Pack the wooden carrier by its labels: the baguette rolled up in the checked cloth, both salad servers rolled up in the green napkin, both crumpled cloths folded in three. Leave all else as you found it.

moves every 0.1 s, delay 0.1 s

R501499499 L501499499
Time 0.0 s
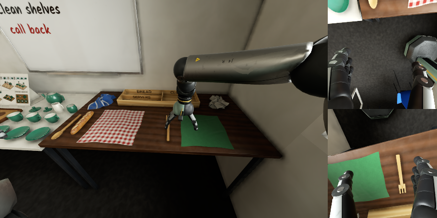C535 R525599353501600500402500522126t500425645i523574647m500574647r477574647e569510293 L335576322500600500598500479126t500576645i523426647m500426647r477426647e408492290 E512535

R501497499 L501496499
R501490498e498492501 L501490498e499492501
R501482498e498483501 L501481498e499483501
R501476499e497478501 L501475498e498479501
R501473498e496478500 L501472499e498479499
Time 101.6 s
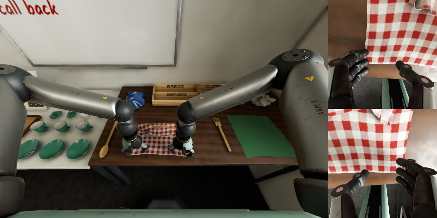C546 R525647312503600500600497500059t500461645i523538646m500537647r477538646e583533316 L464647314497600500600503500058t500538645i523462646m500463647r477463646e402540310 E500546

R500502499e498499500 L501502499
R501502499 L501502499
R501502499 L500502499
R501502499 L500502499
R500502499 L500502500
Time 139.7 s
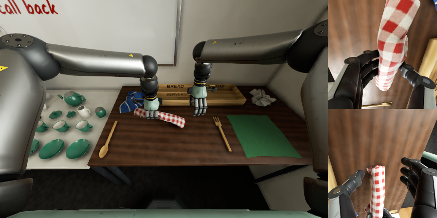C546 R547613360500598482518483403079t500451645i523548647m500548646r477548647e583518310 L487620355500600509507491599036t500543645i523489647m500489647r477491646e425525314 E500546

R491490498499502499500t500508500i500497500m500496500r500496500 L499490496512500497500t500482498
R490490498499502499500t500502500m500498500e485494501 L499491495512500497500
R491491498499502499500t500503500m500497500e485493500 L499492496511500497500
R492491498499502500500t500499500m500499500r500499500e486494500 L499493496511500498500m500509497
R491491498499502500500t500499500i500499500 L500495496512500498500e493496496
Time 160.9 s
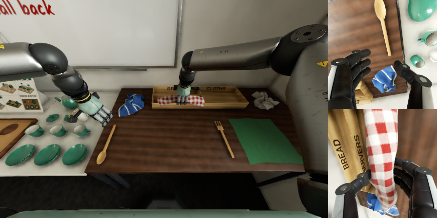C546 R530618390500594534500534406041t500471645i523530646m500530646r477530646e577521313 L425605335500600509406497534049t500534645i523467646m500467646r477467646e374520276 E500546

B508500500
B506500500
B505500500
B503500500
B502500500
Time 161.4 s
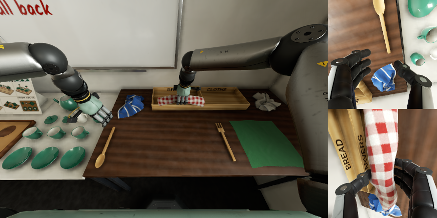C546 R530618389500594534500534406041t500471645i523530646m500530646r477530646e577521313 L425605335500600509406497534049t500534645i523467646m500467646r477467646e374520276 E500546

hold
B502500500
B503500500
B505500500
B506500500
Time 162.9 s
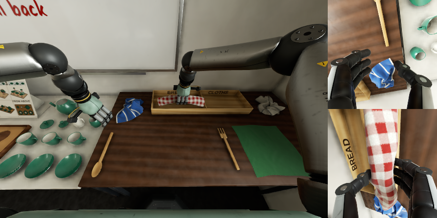C546 R530618390500594534500534406041t500471645i523530646m500530646r477530646e577521313 L425605335500600509406497534049t500534645i523467646m500467646r477467646e374520276 E500546

B506500500
B505500500
hold
B501500500
B501500500
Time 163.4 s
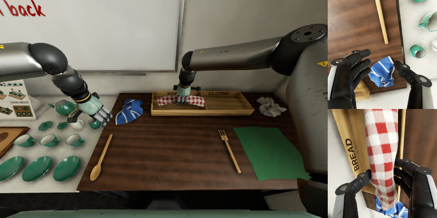C546 R530618389500594534500534406041t500471645i523530646m500530646r477530646e577521313 L425605335500600509406497534049t500534645i523467646m500467646r477467646e374520276 E500546

B502500500
B503500500
B505500500
B507500500
B508500500
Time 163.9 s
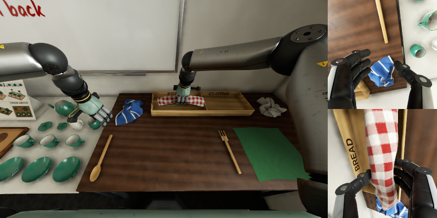C546 R530618390500594534500534406041t500471645i523530646m500530646r477530646e577521314 L425605335500600509406497534049t500534645i523467646m500467646r477467646e374520277 E500546

B509500500
B509500500
B510500500
B510500500
B510500500
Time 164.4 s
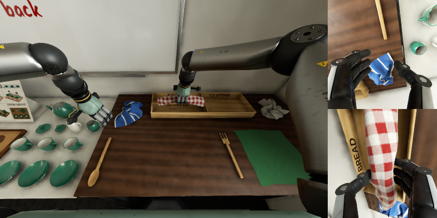C546 R530618390500594534500534406041t500471645i523530646m500530646r477530646e577521313 L425605335500600509406497534049t500534645i523467646m500467646r477467646e374520276 E500546

B510500500
B510500500
B509500501
B507500501
B506500500
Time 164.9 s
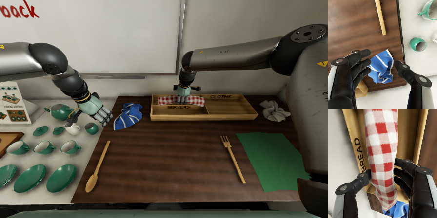C546 R530618389500594534500534406041t500471645i523530646m500530646r477530646e577521313 L425605335500600509406497534049t500534645i523467646m500467646r477467646e374520276 E500546

B505500499
B503500500
B502500500
hold
B502500500
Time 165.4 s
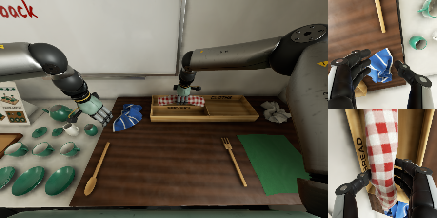C546 R530618389500594534500534406041t500471645i523530646m500530646r477530646e577521313 L425605335500600509406497534049t500534645i523467646m500467646r477467646e374520276 E500546

hold
hold
hold
hold
hold
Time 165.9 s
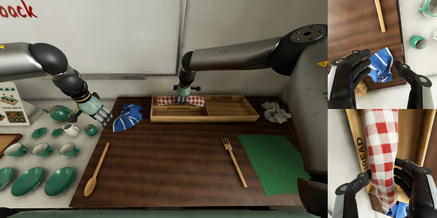C546 R530618389500594534500534406041t500471645i523530646m500530646r477530646e577521313 L425605335500600509406497534049t500534645i523467646m500467646r477467646e374520276 E500546

hold
hold
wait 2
R501504504
R501509509
R502511511
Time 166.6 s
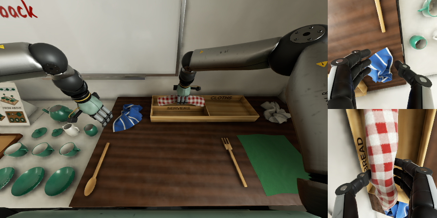C546 R530618390500594534500534406041t500471645i523530646m500530646r477530646e577522314 L425605335500600509406497534049t500534645i523467646m500467646r477467646e374520276 E500546

R501510511
R501509511e493516506
R501509511e494520507
R501509511500500500500
R501509511498500500500
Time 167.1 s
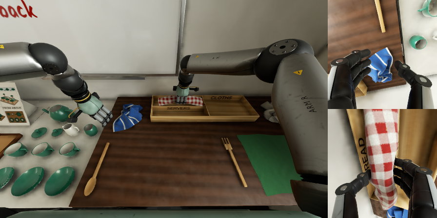C546 R531625398500594534500534406041t500471645i523530646m500530646r477530646e572531317 L425605335500600509406497534049t500534645i523467646m500467646r477467646e374520276 E500546

R501508511497500500500
R500507511497500500500
R501507511497500500500e478522506
R501507512497500500500
R502508511497500500500
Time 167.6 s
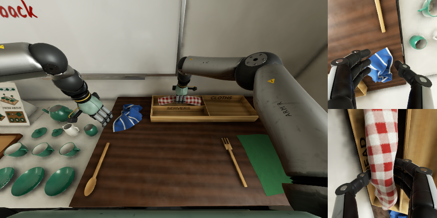C546 R531629404500596529500529404041t500471645i523530646m500530646r477530646e565537319 L425605335500600509406497534049t500534645i523467646m500467646r477467646e374520276 E500546

R501506510497500500500
R500502506
R500499501
hold
hold
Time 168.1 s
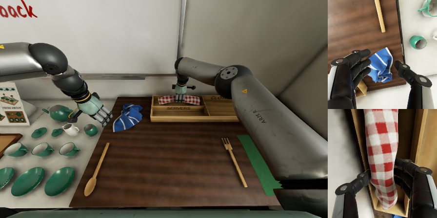C546 R531633408500597524500524403041t500471645i523530646m500530646r477530646e554545320 L425605335500600509406497534049t500534645i523467646m500467646r477467646e375520276 E500546

hold
hold
hold
hold
hold
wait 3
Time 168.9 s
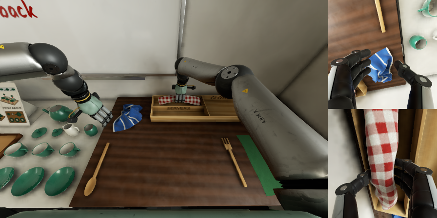C546 R531632408500597524500524403041t500471645i523530646m500530646r477530646e554545320 L425605335500600509406497534049t500534645i523467646m500467646r477467646e374520276 E500546

hold
R501503498
R500507498499500501500
R500510498498500500500
R500510499498500500500
R500509498
R501508498499500500500
